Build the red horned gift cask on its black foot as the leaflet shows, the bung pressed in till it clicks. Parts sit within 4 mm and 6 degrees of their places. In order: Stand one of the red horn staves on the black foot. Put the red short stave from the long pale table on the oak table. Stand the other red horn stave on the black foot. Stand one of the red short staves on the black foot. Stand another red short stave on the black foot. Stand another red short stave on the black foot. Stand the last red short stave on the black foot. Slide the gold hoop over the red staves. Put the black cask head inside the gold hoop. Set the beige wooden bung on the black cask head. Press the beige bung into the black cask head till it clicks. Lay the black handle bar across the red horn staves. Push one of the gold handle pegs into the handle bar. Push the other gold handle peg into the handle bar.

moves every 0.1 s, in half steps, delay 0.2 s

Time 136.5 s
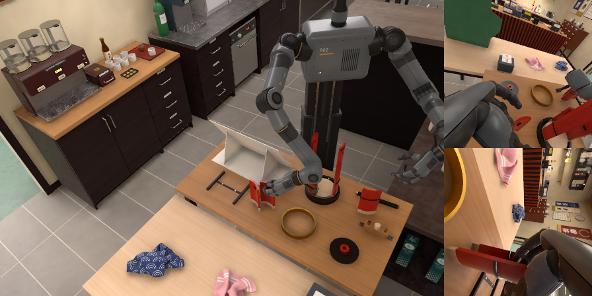C543 R519801501449559562423500437033t517522623i526571625m506571625r487540566e522706536 L645766485442559556547468583039t517494624i527413625m506464600r484412621e697739566

Rt500504500i500495500m500495500
Rt500504500i500495500m500495500
R500500500t500504500i500495500m500495500
Rt500504500i500495500m500495500
Rt500504500i500495500m500495500
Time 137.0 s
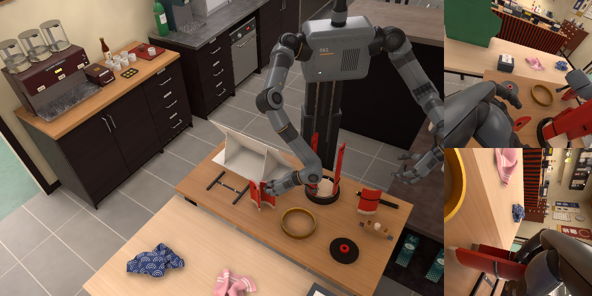C543 R519801501449559562423500437021t517527623i525564625m506564625r487540566e522706536 L645766485442559556547468583039t517494624i527413625m506464600r484412621e697739566

Rt500504500i499495500m500495500
Rt500504500i499495500m500495500
Rt500504500i499494500m500494500
Rt500501500m500499500
Rt501512496i500495497m500495496r500500499
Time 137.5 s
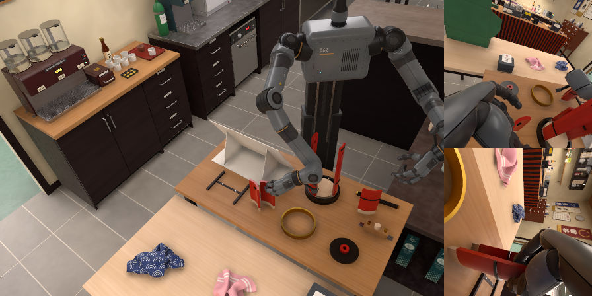C543 R519801501449559562423500437008t517532624i524556625m506557625r487540566e522707536 L645766485442559556547468583039t517494624i527413625m506464600r484412621e697739566

Rt503525491i499490495m500490494r500500497
Rt504533485i499486493m500486492
Rt504530486i499485493r500500497
Rt504530486i499484493m500484492r500500497
Ri499483493
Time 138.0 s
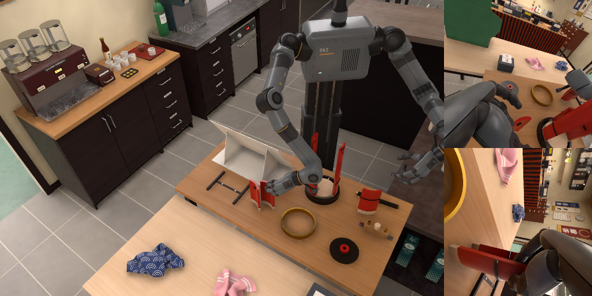C543 R519801501449559562423500437004t517535623i524555624m506555624r487540564e522707536 L645766485442559556547468583039t517494624i527413625m506464600r484412621e697739566

Rt504529487r500500497
hold
R500496500r500501497
R500480500e494480495
R502460499e487464493
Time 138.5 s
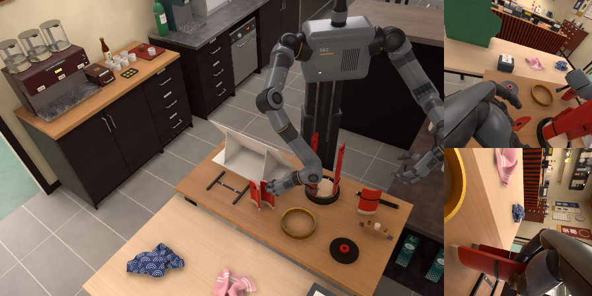C543 R519801501449559562423500437004t517535623i524555625m506555625r487540559e522707536 L645766485442559556547468583039t517494624i527413625m506464600r484412621e697739566

R508444500r500501499
R517434501502498499500
R528424504500494494500
R539414504498488488500
R545404505499484484500e474412504
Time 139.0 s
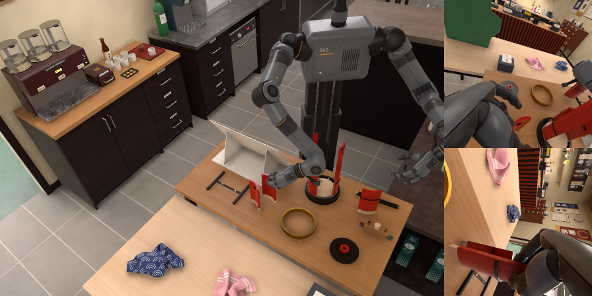C543 R522788501448560562424501435004t517535623i524555625m506555625r487542557e518698535 L645766485442559556547468583039t517494624i527413625m506464600r484412621e697739566

R549400508498482482500e484402503 Le499500498
R554398510498482482500e483414512
R554400512499482484500e485418517
R554400512499484484500e497420516
R556402512499484484500e492428521
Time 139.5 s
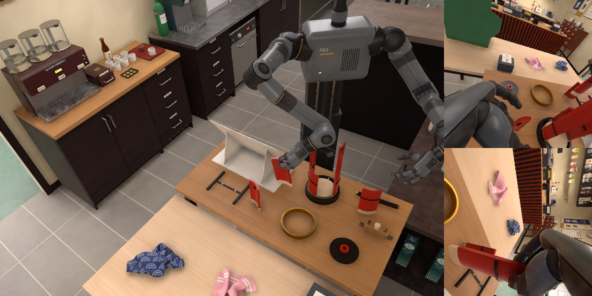C543 R535761503449570551437510423003t517535623i524555625m506555625r487542557e511675537 L645766485442559556547468583039t517494624i527413625m506464600r484412621e697739566

R559404515497484484500e492444521
R562406518497486484500e496452520
R565408520497486484500e507440521
R568412523498484486500e517434520
R572416530496484487500e518444517
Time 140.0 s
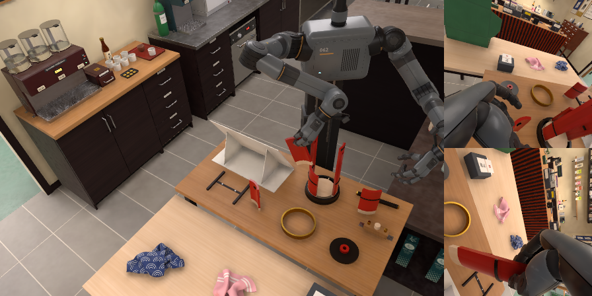C543 R551735507453579540452516414003t517535623i524555625m506555625r487542557e509657543 L645766485442559556547468583039t517494624i527413625m506464600r484412621e697739566

R576422535494486487500
R580434542492486488500
R583454551491486490500
R582488562490488495500
R578522568489490499500
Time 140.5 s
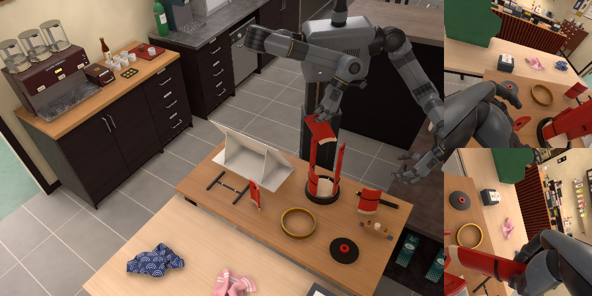C543 R572715516458586528467514407003t517535623i524555625m506555625r487542557e514643547 L645766485442559556547468583039t517494624i527413625m506464600r484412621e697739566

R562556564489494505500
R546580559490498509500
R531596551493500511500
R520602544491500511500
R510604539492502513500
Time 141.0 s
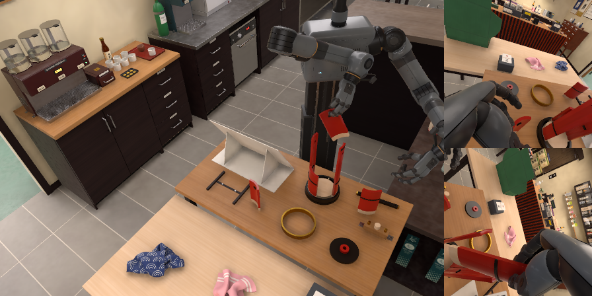C543 R588725532453587516473504404003t517535623i524555625m506555625r487542557e535643537 L645766485442559556547468583039t517494624i527413625m506464600r484412621e697739566

R505606536492502515500
R501608531492502515500
R500610525493502517500
R496608520493504519500
R492602515493504519500
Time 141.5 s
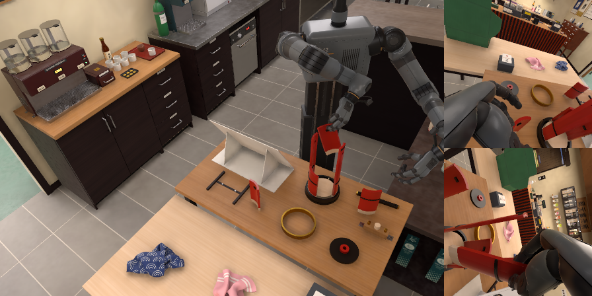C543 R591757543440579511472491404003t517535623i524555625m506555625r487542557e562661529 L645766485442560556547468583039t517494624i527413625m506464600r484412621e697739566

R490592509495504516500e548588512 Le498500501
R490580503495504516500e518590509
R488566495e493582504
R488552489e479560500
R491530492500498500500e483532499
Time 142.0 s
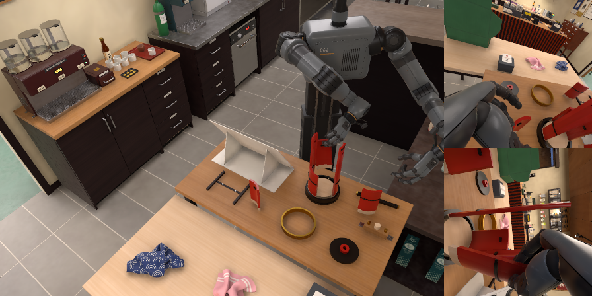C543 R588783545427568509470481406003t517535623i524555625m506555625r487542557e577686532 L645766485442559556547468583039t517494624i527413625m506464600r484412621e697739566

hold
hold
hold
hold
hold
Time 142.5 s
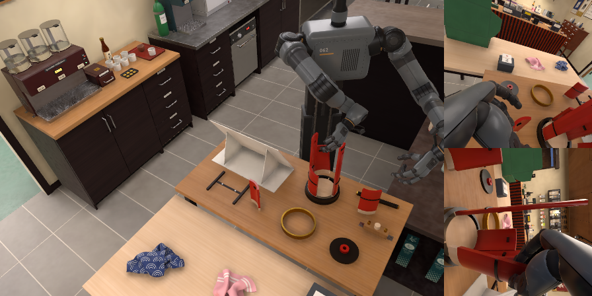C543 R587788544427568509471481406003t517535623i524555625m506555625r487542557e575695532 L645766485442559556547468583039t517494624i527413625m506464600r484412621e697739566

R493504492498496501500
R489508485496490501500e491510499
R493514490e487520500
R496516499e488524502
R498518501e489526504
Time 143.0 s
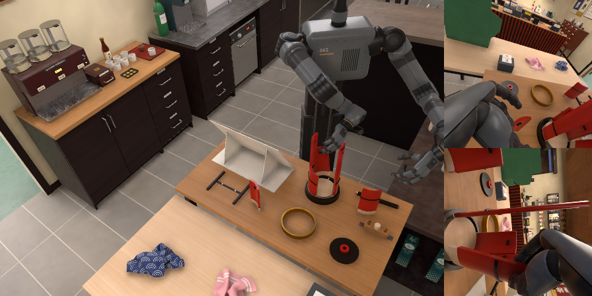C543 R586789542426567504475479405003t517535623i524555625m506555625r487542557e574696532 L645766485442559556547468583039t517494624i527413625m506464600r484412621e697739566

R499516503500498500500e489526504
R489510505500488500500e485518500
R482506508500480500500e487508498
R496504499506486506500e492510500
R512504486512496513500e495518504
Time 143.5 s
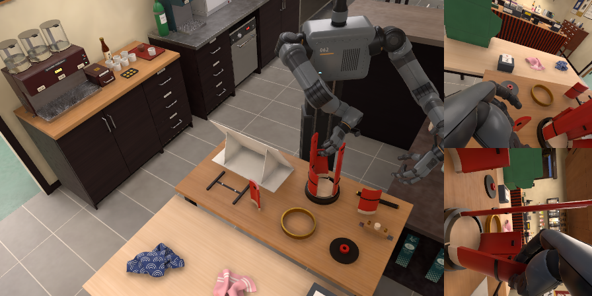C543 R584793542426567500481479404003t517535623i524555625m506555625r487542557e570702532 L645766485442559556547468583039t517494624i527413625m506464600r484412621e697739566

R520506477515502514500e499516504
R520508477517504514500e502514506
R516506478518502509500i499482491r500501499e499506503
R510506478516502505500
R504504480513502502500
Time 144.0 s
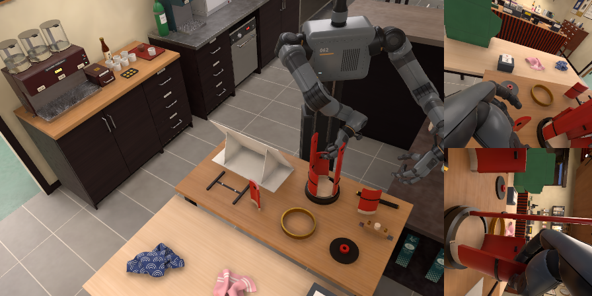C543 R587794538419558507485490402003t517535623i524555625m506555625r487542557e569705533 L645766485442559556547468583039t517494624i527413625m506464600r484412621e697739566

R501504483510502499500
R498504488506504498500
R500506494501504497500
R501506497
hold
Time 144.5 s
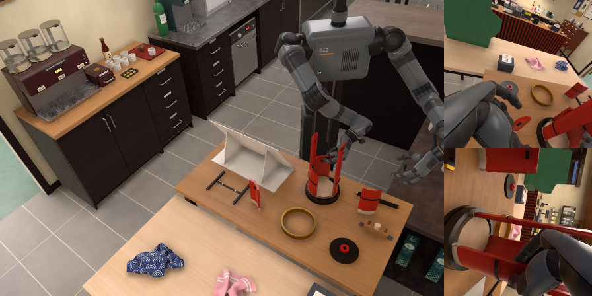C543 R588796533419557515482500402003t517535623i524555624m506555625r486543556e568705533 L645766485442559556547468583039t517494624i527413625m506464600r484412621e697739566

R501500502500500500500
hold
hold
R498504501
R498508501500502500500
R500510500
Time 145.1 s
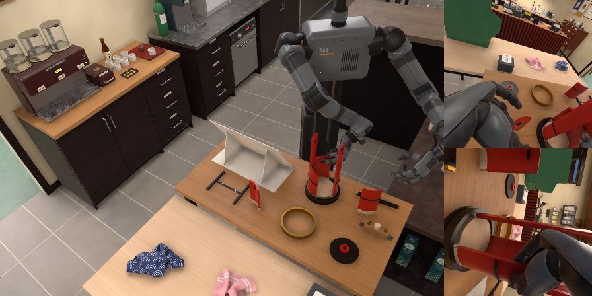C543 R588796533419557515482500402003t517535623i524555624m506555625r486543556e568706533 L645766485442559556547468583039t517494624i527413625m506464600r484412621e697739566

R500510500
hold
hold
hold
R498502501
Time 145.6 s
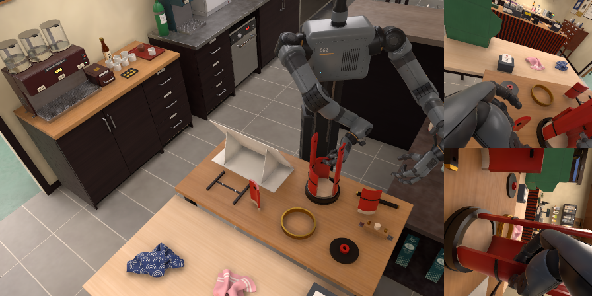C543 R588798533419557516481500402003t517535623i524555624m506555625r486543556e568707534 L645766485442559556547468583039t517494624i527413625m506464600r484412621e697739566

Rt503522492i499487495m500488494
Rt501508498i500495498m500496498
Rt500499500i500501500m500501500
Rt500499500i500501500
Rt500499500i500502500m500502500
Rt500499500i500502500m500502500
Rt500495500i501507500m500507500r500499502
Rt501489500i501512500m500512500r500499505
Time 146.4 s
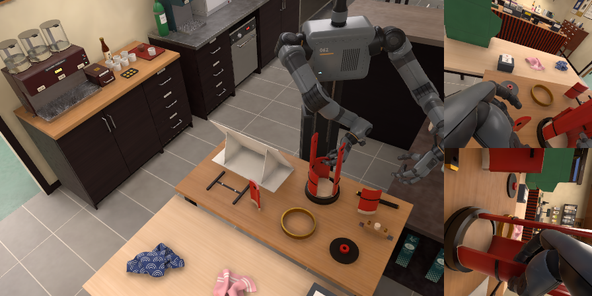C543 R588799533419557516481500402009t516532624i524557625m506557625r486543556e568707534 L645766485442559556547468583039t517494624i527413625m506464600r484412621e697739566

Rt500486500i501515500m500516500r500497506
Rt500489500i501513500m500513500r500498506
Rt500494500r500499505
Rt500498500r500500504
hold
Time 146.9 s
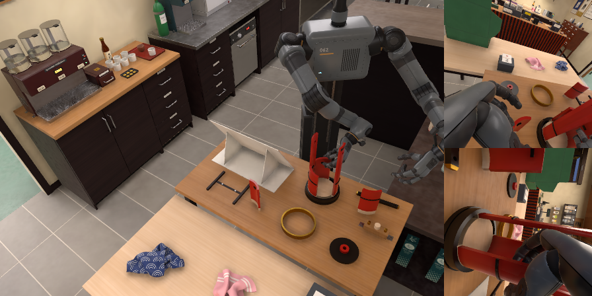C543 R588799533419557516481500402038t517519624i526573625m506573625r487540562e568707534 L645766485442559556547468583039t517494624i527413625m506464600r484412621e697739566

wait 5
R500498500
R504482499
R508464498
R509452495e505462488
R513442496e517438486
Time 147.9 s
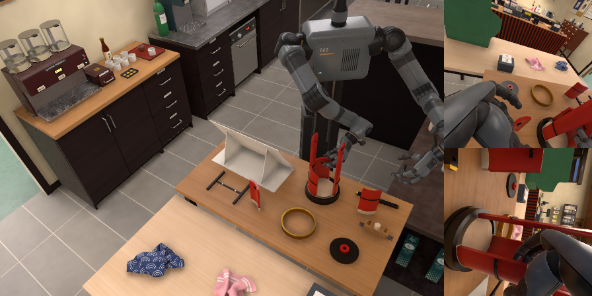C543 R588797533419557516481500402043t517517624i526576625m506576625r487540566e568706533 L645766485442559556547468583039t517494624i527413625m506464600r484412621e697739566

R520432502501504491500e519418486
R524422509505508482500e510400486
R523408512509512474500e480392483
R518396511511518467500e447400485
R506386505513522467500e438380496
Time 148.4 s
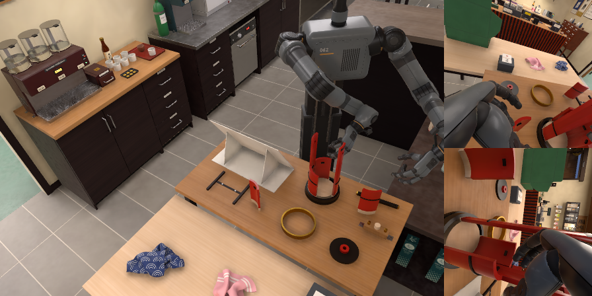C543 R593780534424563518479502402043t517517624i526576625m506576625r487540566e570687529 L645766485442559556547468583039t517494624i527413625m506464600r484412621e697739566

R494384500513524469500e430370509
R472390492512530471500e398394517
R448404481509534476500
R423430468507536483500
R401458458505538490500
